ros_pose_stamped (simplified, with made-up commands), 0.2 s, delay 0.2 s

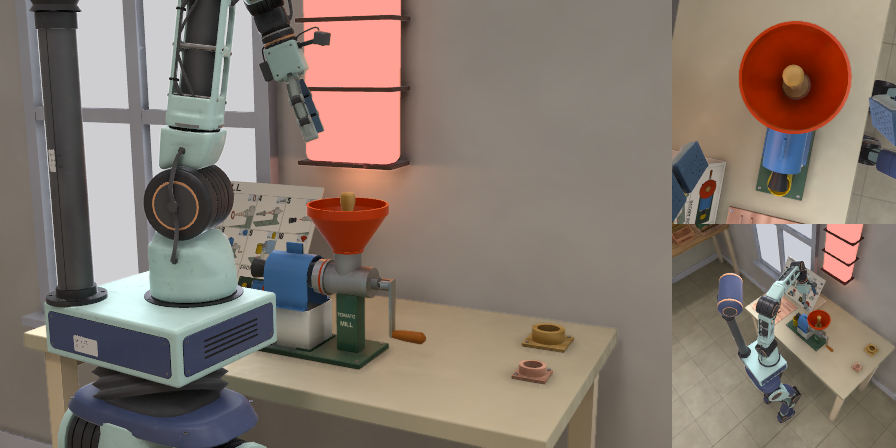R 435 49 424, 17 -29 -94, -87 -50 0, 138. Base. Camera -876 -852 573, 82 54 -20, 55 -84 -1
pose: {position: {x: 0.4348, y: 0.0492, z: 0.4235}, orientation: {x: 0.853, y: -0.493, z: 0.148, w: 0.087}}
gripper: {position: 0.1377}
base: {forward: 0.0000, left: 0.0000, turn_left: 0.000}

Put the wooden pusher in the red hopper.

finished: true
